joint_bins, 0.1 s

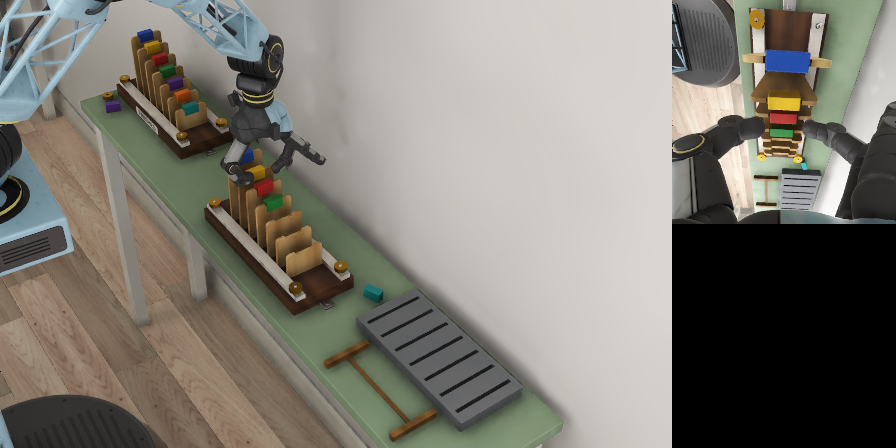R joints 48 36 52 123 -45 43 30, 584 -56 178, -1 -1 -100, 100 8 -1, 43, tips 0 -34 158, 30 123 159, 0 32 160, -30 121 161. Torso joints 568. Base. Camera -60 -1420 1284, 40 66 -63, 86 -51 0

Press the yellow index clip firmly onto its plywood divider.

128 126 131 129 131 127 128 73 128 128 128 128 127 129 128 128 128 128 130 127 128 128 128 128
